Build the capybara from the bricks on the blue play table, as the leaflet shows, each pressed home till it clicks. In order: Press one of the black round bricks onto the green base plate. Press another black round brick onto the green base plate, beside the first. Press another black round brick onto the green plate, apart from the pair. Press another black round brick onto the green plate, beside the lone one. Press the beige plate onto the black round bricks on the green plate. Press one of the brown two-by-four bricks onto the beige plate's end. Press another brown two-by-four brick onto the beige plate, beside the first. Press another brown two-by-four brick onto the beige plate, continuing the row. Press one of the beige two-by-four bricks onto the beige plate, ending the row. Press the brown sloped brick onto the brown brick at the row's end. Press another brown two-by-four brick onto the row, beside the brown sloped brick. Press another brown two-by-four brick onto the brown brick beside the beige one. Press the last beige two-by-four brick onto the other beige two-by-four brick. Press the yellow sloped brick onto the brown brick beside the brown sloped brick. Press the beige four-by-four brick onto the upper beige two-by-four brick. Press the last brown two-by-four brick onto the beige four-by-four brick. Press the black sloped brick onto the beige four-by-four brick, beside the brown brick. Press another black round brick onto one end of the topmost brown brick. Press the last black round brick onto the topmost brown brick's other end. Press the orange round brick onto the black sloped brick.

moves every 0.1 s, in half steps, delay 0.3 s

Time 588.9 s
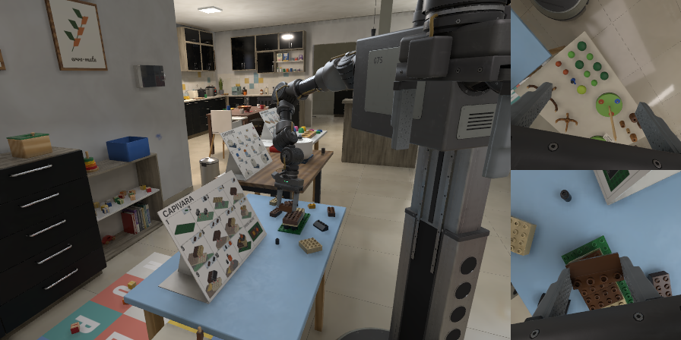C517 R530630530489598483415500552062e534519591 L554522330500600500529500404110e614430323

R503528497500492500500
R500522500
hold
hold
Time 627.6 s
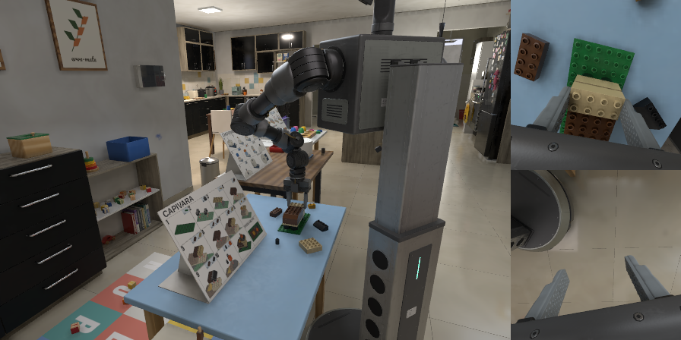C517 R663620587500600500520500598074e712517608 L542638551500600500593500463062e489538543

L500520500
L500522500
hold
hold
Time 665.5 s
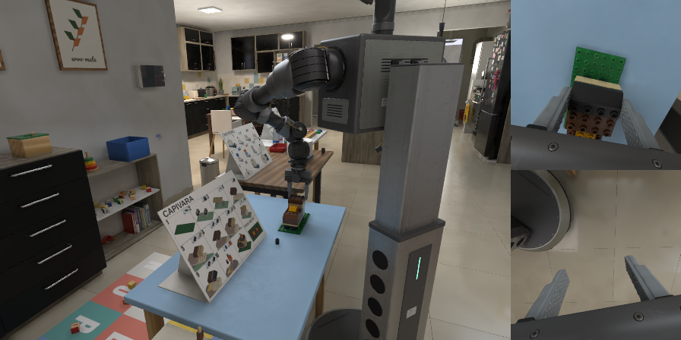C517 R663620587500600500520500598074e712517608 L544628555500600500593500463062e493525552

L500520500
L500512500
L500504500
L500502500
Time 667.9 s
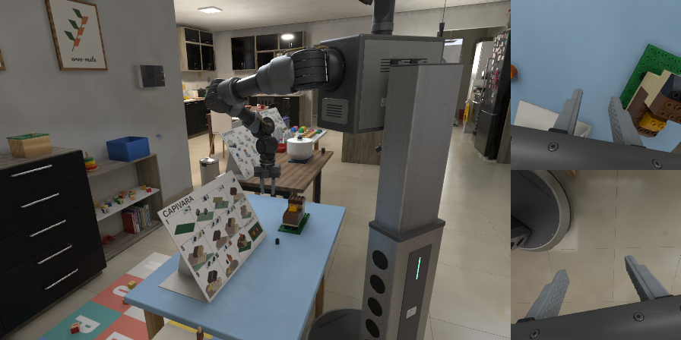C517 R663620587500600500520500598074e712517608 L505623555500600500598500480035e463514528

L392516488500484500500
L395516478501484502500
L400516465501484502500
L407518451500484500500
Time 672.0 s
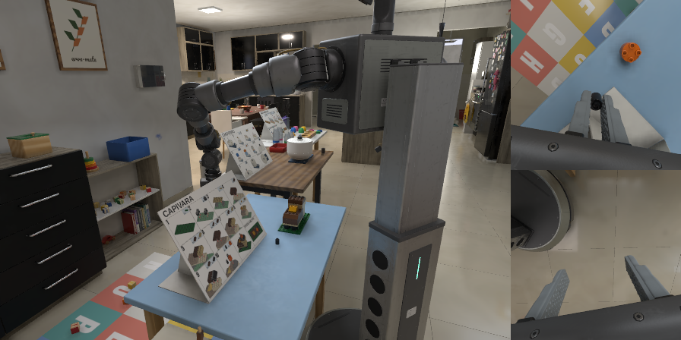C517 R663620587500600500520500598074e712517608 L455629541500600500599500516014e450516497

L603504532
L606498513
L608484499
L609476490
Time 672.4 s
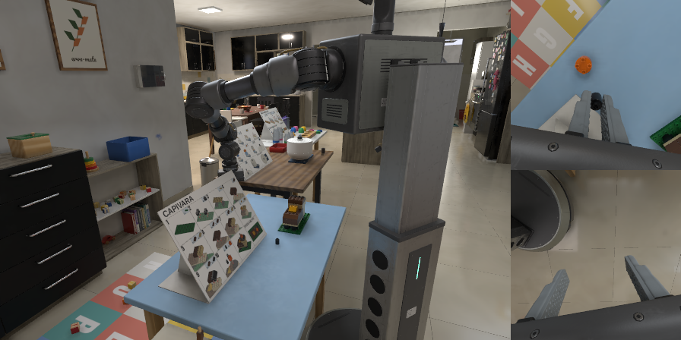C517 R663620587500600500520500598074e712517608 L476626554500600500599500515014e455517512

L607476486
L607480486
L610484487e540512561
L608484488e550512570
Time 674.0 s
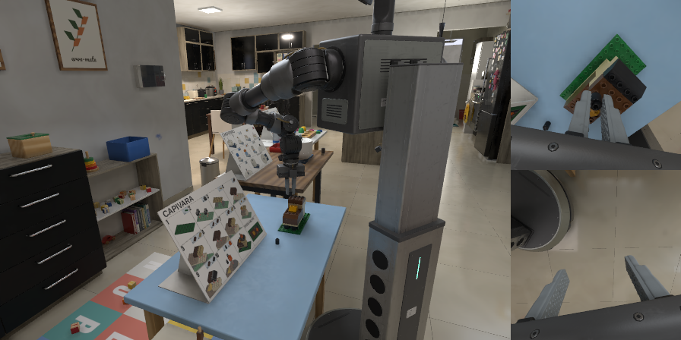C517 R663620587500600500520500598074e712517608 L535620548500600500599500515014e479527542

L498516501
L500514500
L500512500
L502510499
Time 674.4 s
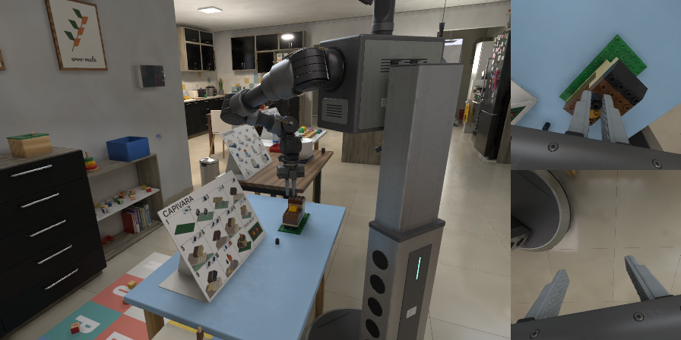C517 R663620587500600500520500598074e712517608 L534622548500600500599500515014e479528541

L500508500
L500508500
hold
L500502500
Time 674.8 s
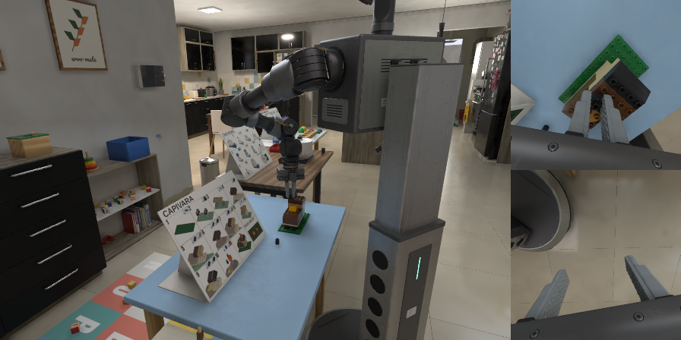C517 R663620587500600500520500598074e712517608 L534624548500600500599500515014e480529540

hold
hold
L500502500500500500512
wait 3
L500486500
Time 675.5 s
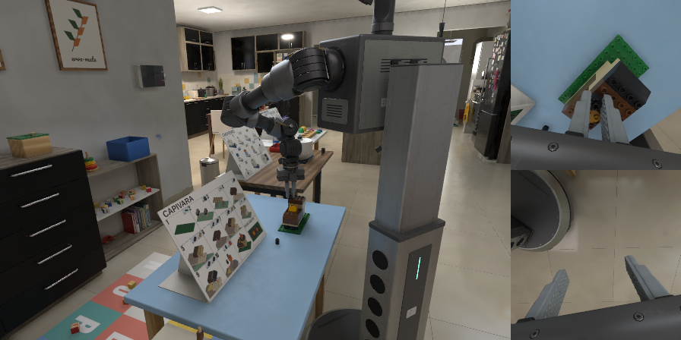C517 R663620587500600500520500598074e712517608 L534624548500600500599500515014e480529540

L500464500
L496454491
L488462472
L479476450500502500509
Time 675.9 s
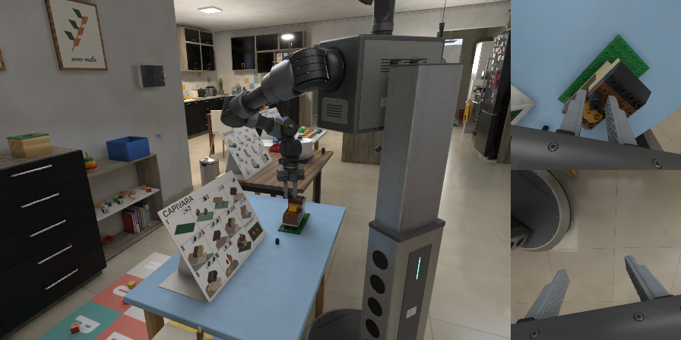C517 R663620587500600500520500598074e712517608 L534622548500600500599500515026e479527541

L468490425500504500500
L462500407500504500500
L463508403e456514438
L468524409500502500500
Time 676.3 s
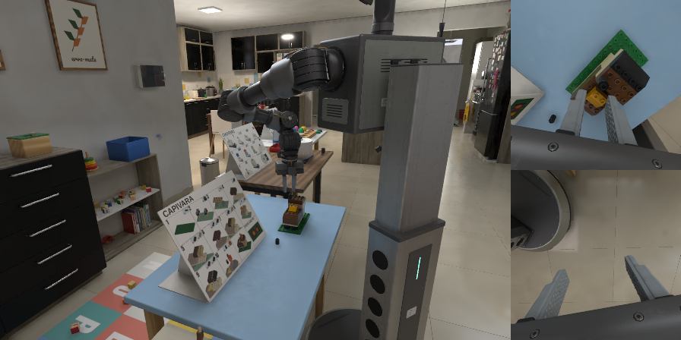C517 R663620587500600500520500598074e712517608 L531615541500600501599500514027e473524537

L473544418
L476560425
L479568431
L482568434
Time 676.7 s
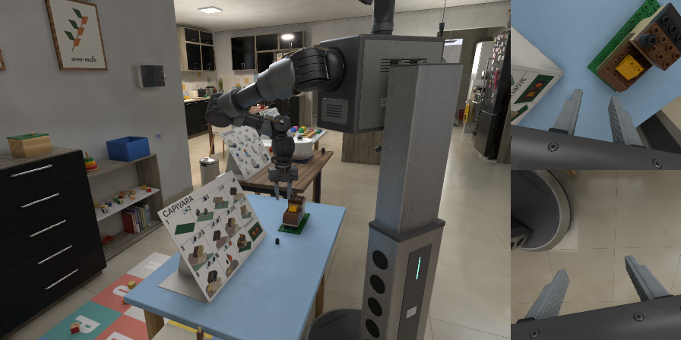C517 R663620587500600500520500598074e712517608 L524619521500600501599500512035e465530521

L484560437499500498500
L488550451
L493538475500498500500
L497524493
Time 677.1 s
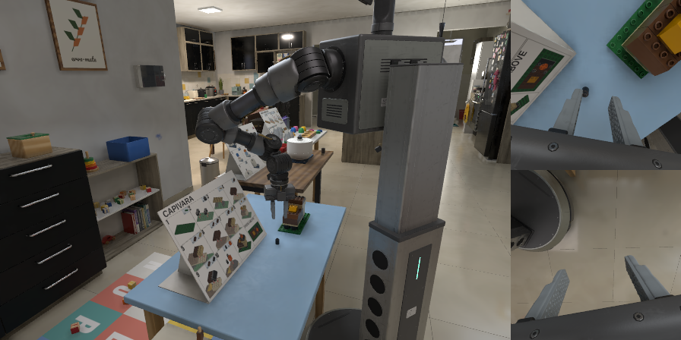C517 R663620587500600500520500598074e712517608 L519633507500600500599500512035e459540498

L500512500
hold
hold
hold
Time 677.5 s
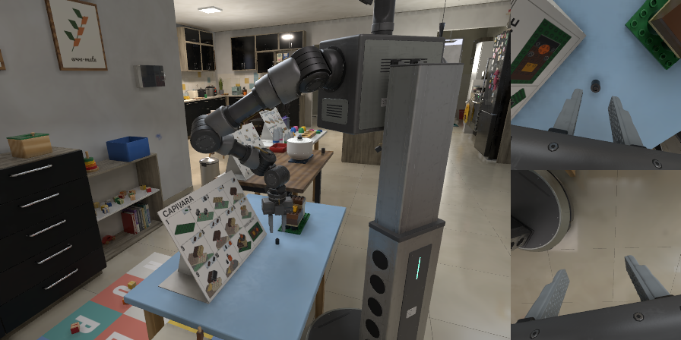C517 R663620587500600500520500598074e712517608 L518640501500600500599500513035e459542492

L500520500e503506497
L498540501e508514492
L499546498e509518492
L500540500e509518492
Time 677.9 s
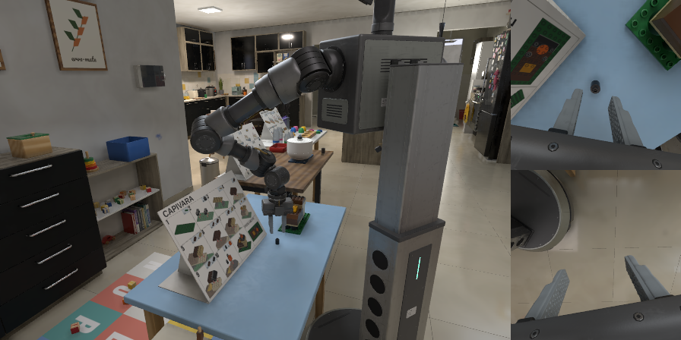C517 R663620587500600500520500598074e712517608 L518640501500600500599500513035e459542491

L500528500e507514495
L500518500e503508497
Le499502498
hold
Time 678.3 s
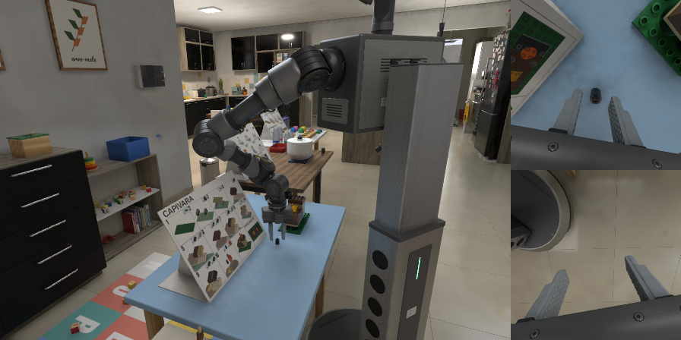C517 R663620587500600500520500598074e712517608 L518650501500600500599500513035e462546490

hold
L500500500502500499465
hold
hold
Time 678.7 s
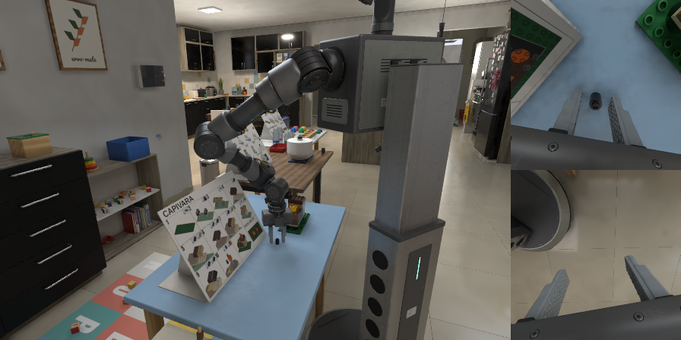C517 R663620587500600500520500598074e712517608 L518651501500600500599500513035e462547490

hold
hold
hold
L499496498
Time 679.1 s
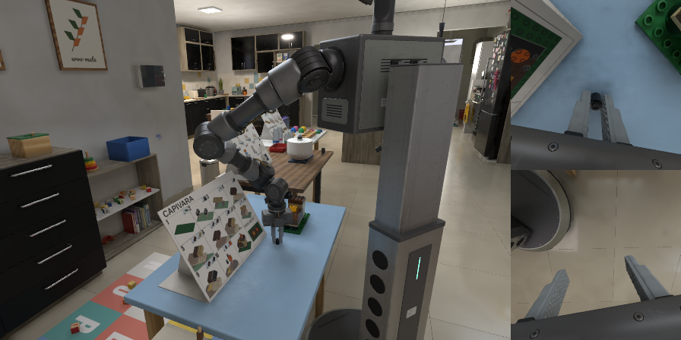C517 R663620587500600500520500598074e712517608 L518651501500600501599500513015e462547489

L499474498
L501450502
L505434517
L508428534
L511420552e505466598
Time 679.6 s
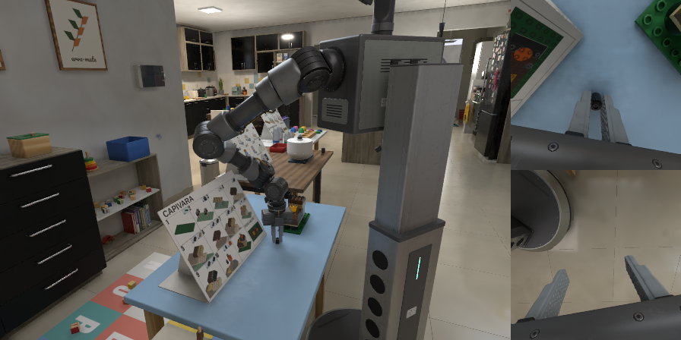C517 R663620587500600500520500598074e712517608 L518647501501600501599499513014e460544489

L515416561
L514420562
L514432557
L512444554
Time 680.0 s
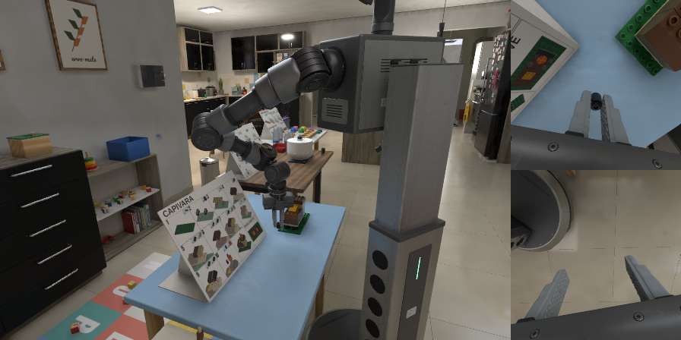C517 R663620587500600500520500598074e712517608 L520631509501600501599499513014e460537505

L516452552499498503500
L537464560e547458604
L557478571e568458617
L574486575e582470610
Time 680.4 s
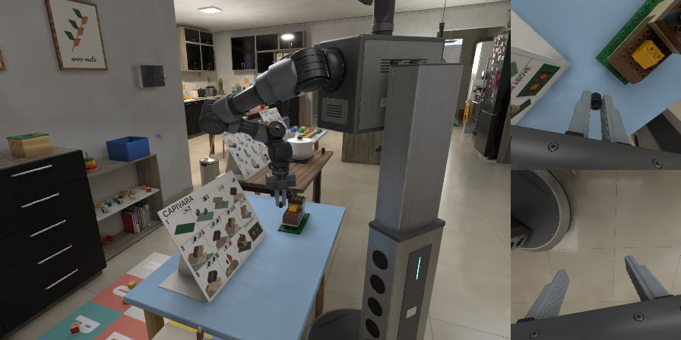C517 R663620587500600500520500598074e712517608 L523618521500600501599499513014e465528524

L580492570e584486590
L571498559e571498563
L556504543e555504542
L533518525501498497500e531512517
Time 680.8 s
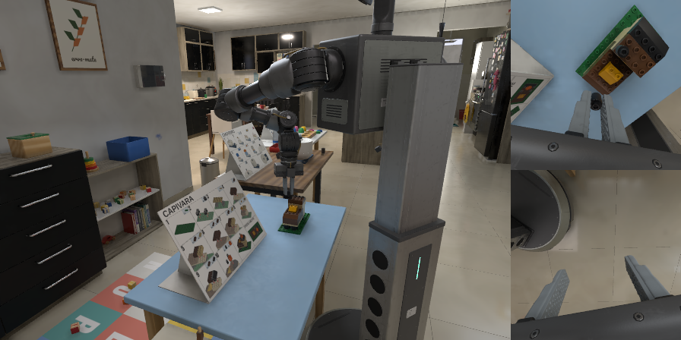C517 R663620587500600500520500598074e712517608 L533613533500600500599500514014e477522542

L511528510e510520498
L501520502e501518491
hold
L500500500
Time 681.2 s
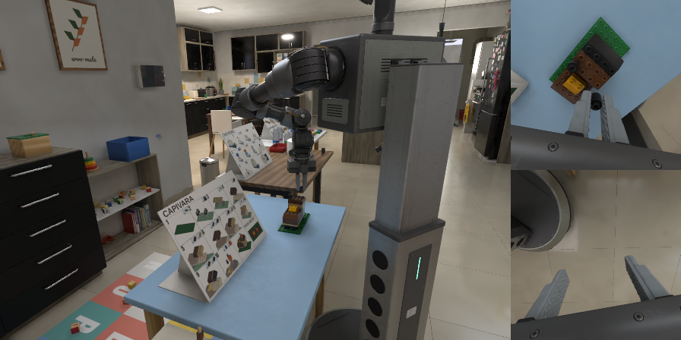C517 R663620587500600500520500598074e712517608 L546615543500600500599500515014e490524551

hold
L500502500
L500512500
L498522501
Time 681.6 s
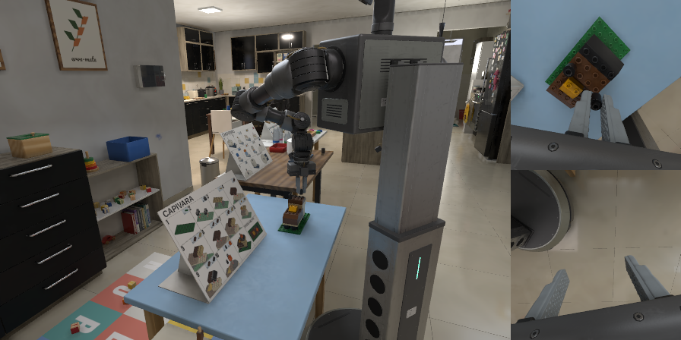C517 R663620587500600500520500598074e712517608 L546617543501600500599499515014e489525550

L498524501
L500520500
L500516500
L502512499
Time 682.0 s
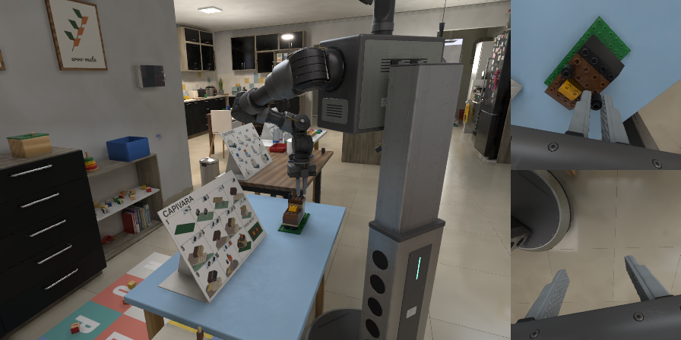C517 R663620587500600500520500598074e712517608 L546620544500600500599500515014e489528549

L500510500
L500510500
L500508500
L500506500
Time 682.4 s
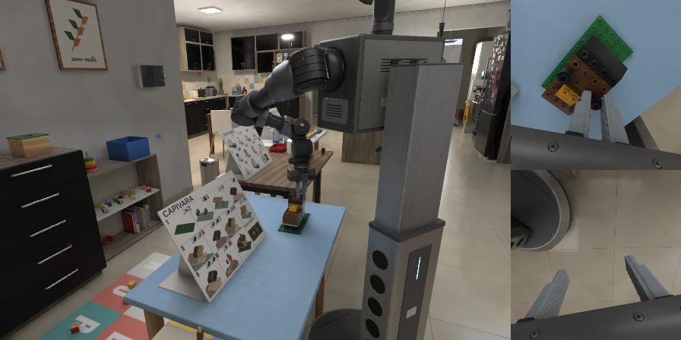C517 R663620587500600500520500598074e712517608 L546623544500600500599500515014e489530548

hold
L500502500
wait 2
L500500500
hold
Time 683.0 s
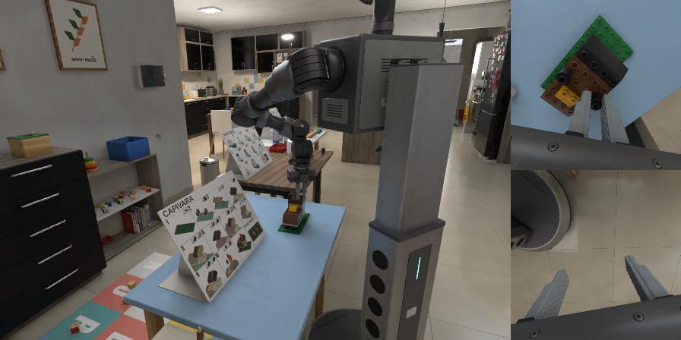C517 R663620587500600500520500598074e712517608 L546624544500600500599500515014e489531548

hold
hold
L500500500500500500512
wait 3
L500498500
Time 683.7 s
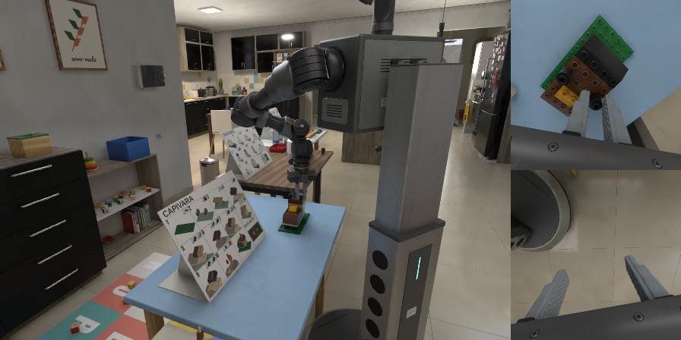C517 R663620587500600500520500598074e712517608 L546624544500600500599500515026e489531548

L500482500
L498460501
L480454504501504502500
L457464506499508503525
L426482510498512501500
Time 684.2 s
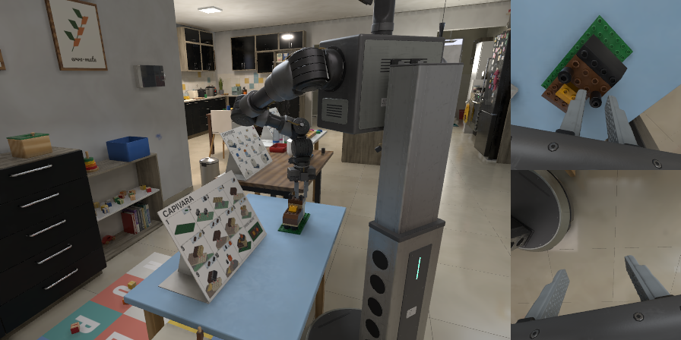C517 R663620587500600500520500598074e712517608 L545620544501600501599499515026e489528549

L403496513499516498500
L393510515500518500500
L392518516500520500500
L396526516500520500500e439486430
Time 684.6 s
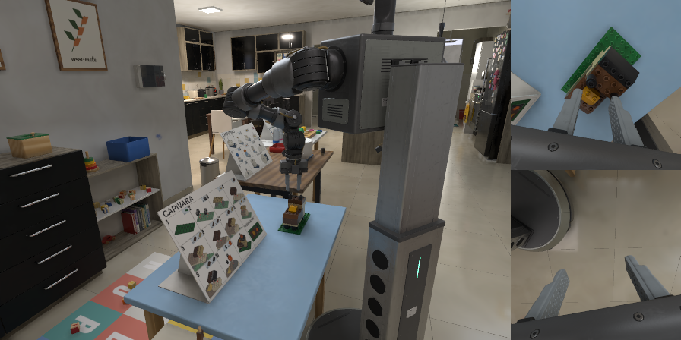C517 R663620587500600500520500598074e712517608 L532615546500600500600500507050e477520542

L398530516500520500500e451488436
L398534516500520500500e462496442
L399536513500518500500e470498450
L399540513500518500500e478502459
